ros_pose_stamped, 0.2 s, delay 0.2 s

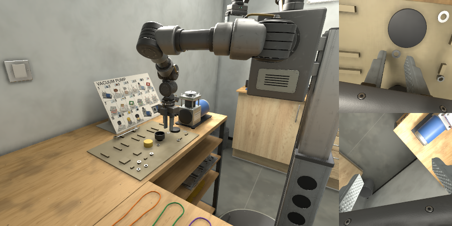R 337 -302 532, 0 0 -100, 53 85 1, 110. L 502 138 40, 0 0 -100, -99 17 0, 30. Base. Camera -8 886 444, 53 -78 -34, -83 -56 0
right_pose: {position: {x: 0.3372, y: -0.3024, z: 0.5321}, orientation: {x: 0.275, y: 0.961, z: 0.003, w: 0.002}}
right_gripper: {position: 0.1100}
left_pose: {position: {x: 0.5021, y: 0.1385, z: 0.0397}, orientation: {x: -0.644, y: 0.765, z: 0.000, w: 0.002}}
left_gripper: {position: 0.0300}
base: {forward: 0.0000, left: 0.0000, turn_left: 0.000}

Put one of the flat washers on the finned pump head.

right_pose: {position: {x: 0.3377, y: -0.3019, z: 0.5320}, orientation: {x: 0.275, y: 0.961, z: 0.003, w: 0.001}}
left_pose: {position: {x: 0.4997, y: 0.1410, z: 0.0237}, orientation: {x: -0.645, y: 0.764, z: -0.001, w: 0.002}}
